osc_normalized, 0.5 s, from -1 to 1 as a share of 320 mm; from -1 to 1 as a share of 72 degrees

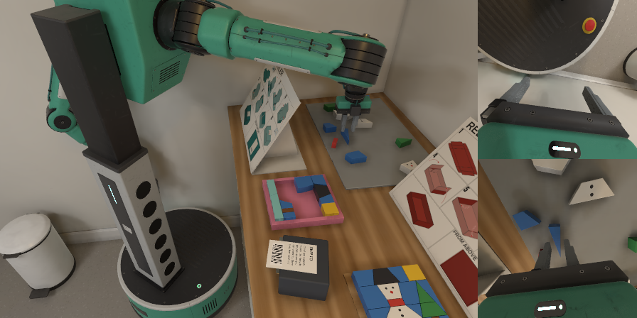R 457 -580 918, -1 0 -100, 51 -86 -1, 26. L 85 241 467, -1 0 -100, -64 76 0, 110. Base. Camera -564 -813 1593, 63 45 -63, 55 -83 -5

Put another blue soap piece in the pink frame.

[-0.005, 0.000, -0.040, 0.000, 0.000, 0.000, 0.52, 0.000, 0.000, 0.000, 0.000, 0.000, 0.000, -1.00, 0.000, 0.000, 0.000]
